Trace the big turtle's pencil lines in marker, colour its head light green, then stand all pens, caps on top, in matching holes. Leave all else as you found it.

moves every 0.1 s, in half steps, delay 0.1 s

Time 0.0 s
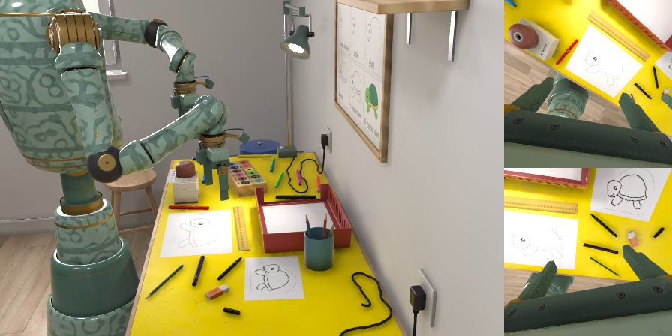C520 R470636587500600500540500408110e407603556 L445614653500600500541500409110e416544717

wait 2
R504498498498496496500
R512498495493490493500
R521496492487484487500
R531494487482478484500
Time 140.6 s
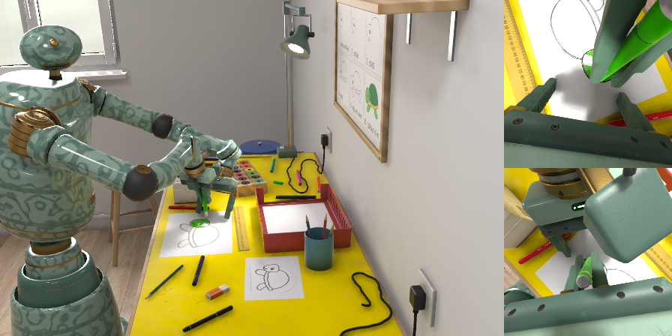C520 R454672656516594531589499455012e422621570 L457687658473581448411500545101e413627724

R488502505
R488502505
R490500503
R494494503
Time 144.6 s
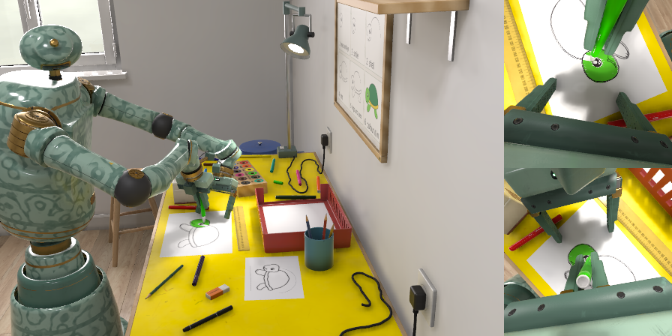C520 R454672646516594531589500455012e419621562 L457687658473581448411500545101e413627724

R521502488
R506502495
R488502505
R479502510
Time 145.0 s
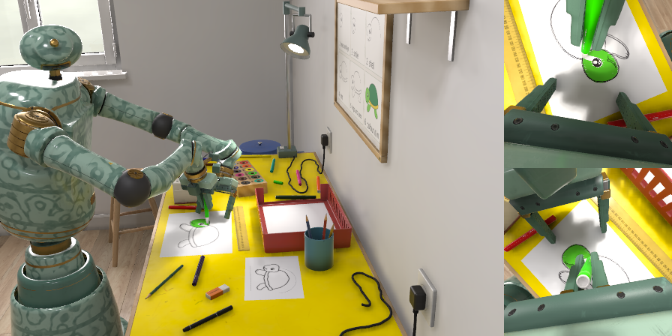C520 R456672645516594531589499455012e419621561 L457687658473581448411500545101e413627724

R479502510
R494502501
R513502493
R523502488
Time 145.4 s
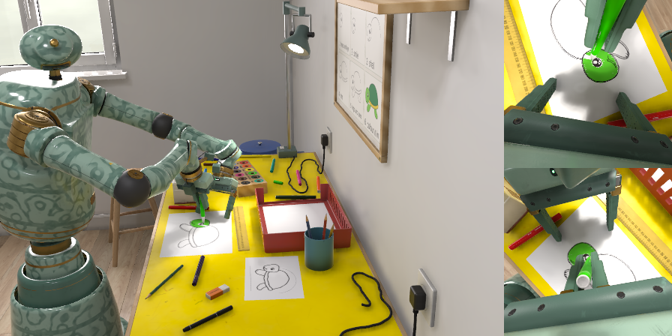C520 R454672646516594531589499455012e419621561 L457687658473581448411500545101e413627724

R523502488
R506502497
R487502505
R475502511
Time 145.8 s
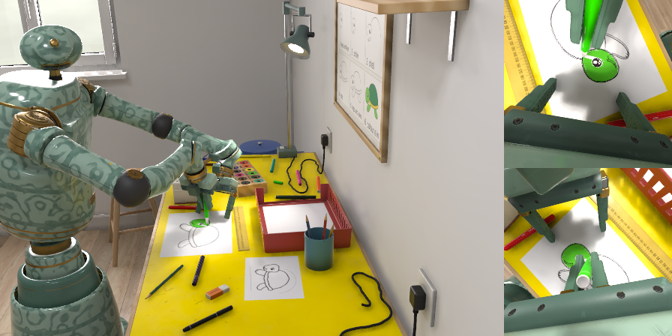C520 R456672644516594531589499455012e419621560 L457687658473581448411500545101e413627724

R479502510
R496502502
R513502493
R523502488
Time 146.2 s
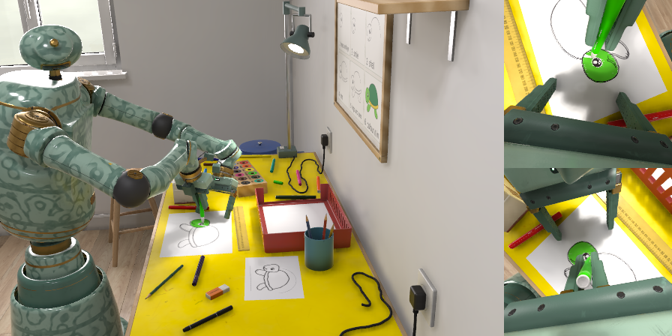C520 R453672645516594531589500455012e419621560 L457687658473581448411500545101e413627724

R523502488
R506502495
R487502505
R475502511
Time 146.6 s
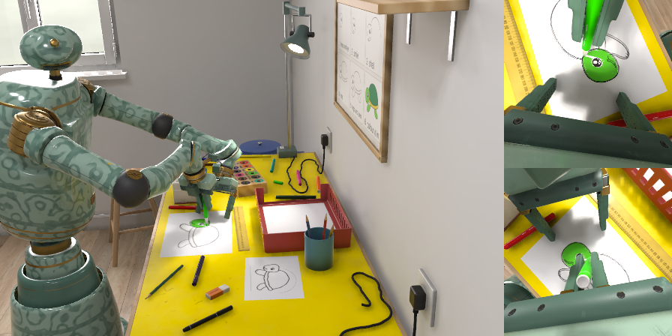C520 R456672644516594531589499455012e419621560 L457687658473581448411500545101e413627724

R479502510
R496502500
R513502493
R523502488
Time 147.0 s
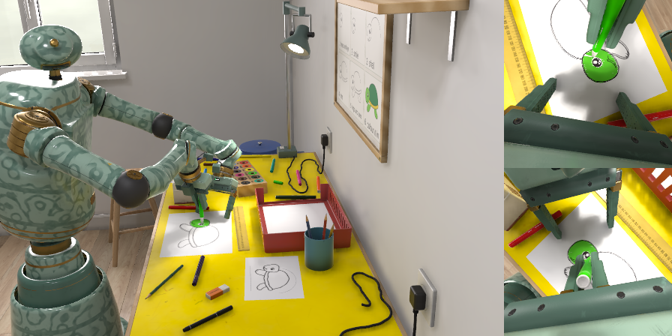C520 R453672645516594531589500455012e419621560 L457687658473581448411500545101e413627724

R523502488
R506502495
R485502506
R475502511
